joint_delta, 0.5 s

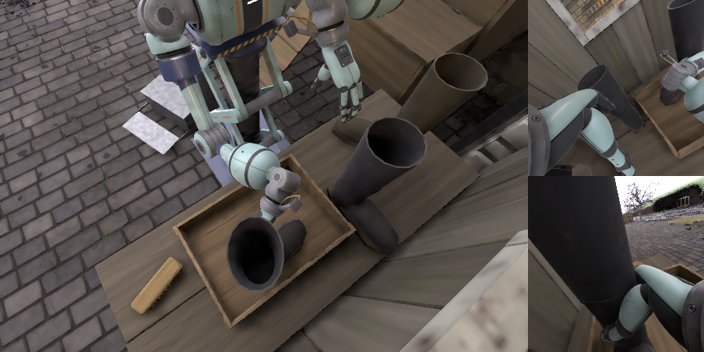R joints 32 6 -14 90 -47 -96 126, 654 -347 148, 74 -30 -61, -37 -93 2, 76, tips 14 2 124, 20 94 125, 3 93 126, -14 90 123. L joints 105 23 -83 121 70 -99 96, 455 5 326, 0 0 -100, -100 0 0, 96, tips 15 12 123, 21 -106 124, 4 -106 125, -13 -107 122. Torso joints 340. Camera 700 -367 809, -33 23 -92, 57 82 0

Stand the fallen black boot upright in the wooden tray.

R497500500494499505505486t504533497i501482501m500485499r500497500 L501503503501497502499500t500499501i500501501m500502500r500502500
